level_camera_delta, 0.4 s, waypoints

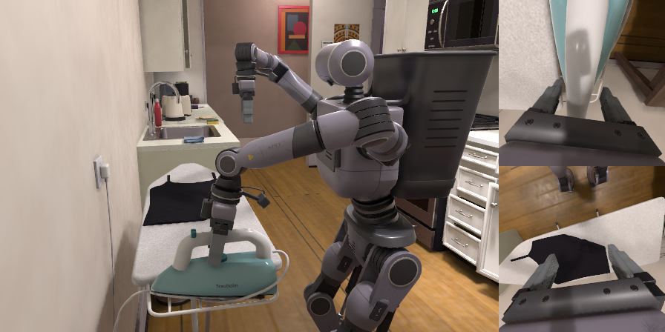R -11 166 1293, 0 100 0, 8 0 -100, 94. L -83 403 798, -21 98 -5, 8 -3 -100, 72. Camera 1364, 0 25 97, 100 1 0

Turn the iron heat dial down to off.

R500500500 L502510504499514475500
